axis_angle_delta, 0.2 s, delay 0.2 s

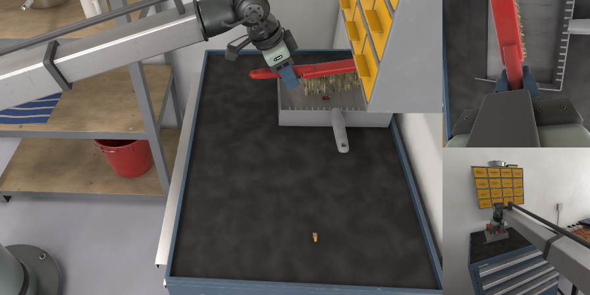R 661 922 67, 23 37 -90, 85 -52 0, 26. Camera 1136 344 644, -54 41 -74, 65 76 -6

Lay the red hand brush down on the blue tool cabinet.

position: -0.1 -2.1 5.3; rotation: 0.03 0.00 -1.00 13.1; gripper: 0.0
